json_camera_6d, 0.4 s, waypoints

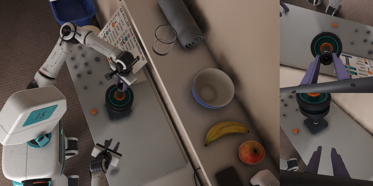R -131 256 1375, 15 -20 97, 91 41 -6, 29. L -93 -35 1352, -13 39 91, -70 -69 20, 37. Base. Camera 1586, 13 -39 -91
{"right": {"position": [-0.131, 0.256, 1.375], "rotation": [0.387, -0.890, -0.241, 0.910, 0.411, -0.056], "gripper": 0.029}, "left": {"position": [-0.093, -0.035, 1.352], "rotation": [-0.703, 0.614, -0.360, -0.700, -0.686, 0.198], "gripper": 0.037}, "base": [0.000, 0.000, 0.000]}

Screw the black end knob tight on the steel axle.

{"right": {"position": [-0.132, 0.256, 1.375], "rotation": [0.387, -0.890, -0.241, 0.910, 0.411, -0.056], "gripper": 0.029}, "left": {"position": [-0.093, -0.035, 1.352], "rotation": [-0.990, -0.109, -0.090, 0.064, -0.913, 0.402], "gripper": 0.024}, "base": [0.000, 0.000, 0.000]}
